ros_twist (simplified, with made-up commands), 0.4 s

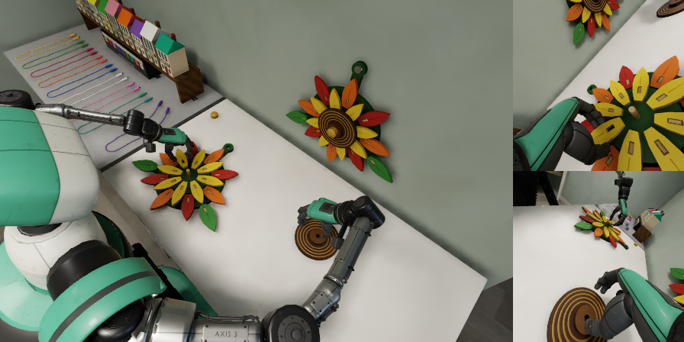R 557 -289 63, -1 1 -100, -10 99 2, 55, tips 15 11 125, 24 82 126, 6 82 126, -10 40 66, -21 39 59. L 447 233 53, 0 -1 -100, -95 31 0, 31, tips 15 -20 125, 24 -66 125, 6 -66 125, -10 -43 56, -22 -42 51. Base. Camera 163 -450 855, 43 44 -79, 71 -70 0

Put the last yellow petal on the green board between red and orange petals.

right_twist: {linear: {x: 0.017, y: -0.036, z: -0.018}, angular: {x: 0.00, y: -0.01, z: -0.05}}
right_gripper: {position: 0.056}
right_thumb: {thumb_x: 0.000, thumb_y: 0.000, thumb_z: 0.000}
right_index: {index_x: 0.000, index_y: 0.000, index_z: 0.000}
right_middle: {middle_x: 0.000, middle_y: 0.000, middle_z: 0.000}
right_ring: {ring_x: 0.000, ring_y: 0.000, ring_z: 0.000}
right_little: {little_x: 0.000, little_y: 0.000, little_z: 0.000}
left_twist: {linear: {x: -0.003, y: 0.000, z: -0.003}, angular: {x: 0.00, y: 0.00, z: 0.00}}
left_gripper: {position: 0.016}
left_thumb: {thumb_x: 0.000, thumb_y: 0.000, thumb_z: 0.000}
left_index: {index_x: 0.000, index_y: 0.000, index_z: 0.000}
left_middle: {middle_x: 0.000, middle_y: 0.000, middle_z: 0.000}
left_ring: {ring_x: 0.000, ring_y: 0.000, ring_z: 0.000}
left_little: {little_x: 0.000, little_y: 0.000, little_z: 0.000}
cmd_vel: {linear: {x: 0.000, y: 0.000}, angular: {z: 0.000}}
